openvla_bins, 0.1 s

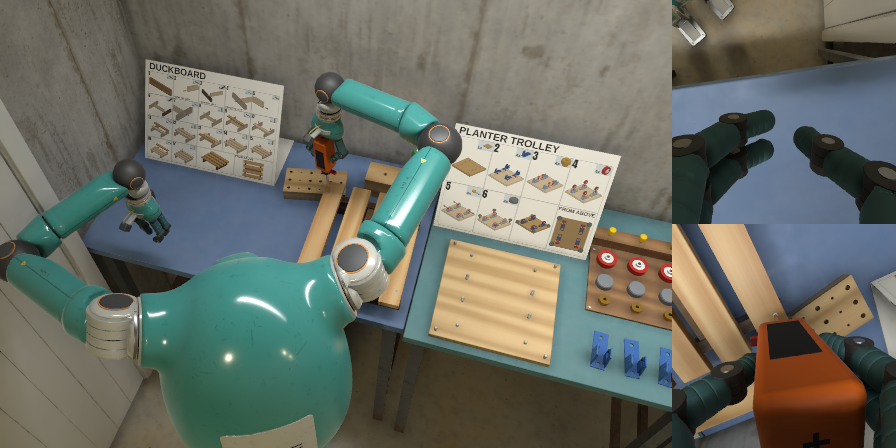R -26 -181 1671, -5 56 82, -79 -52 31, 35, tips 0 -22 142, 12 30 147, -12 31 147. L -470 21 1657, 0 57 82, -89 -37 26, 13, tips 0 15 146, 12 -14 147, -12 -14 147. Base. Camera 1483, -1 -59 -81

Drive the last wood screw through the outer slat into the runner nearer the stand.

128 128 128 128 128 128 41 128 128 128 128 128 128 128 128 128 128 128 128 128 128 128 26 128 128 128 128 128 128 128 128 128 128 128 128
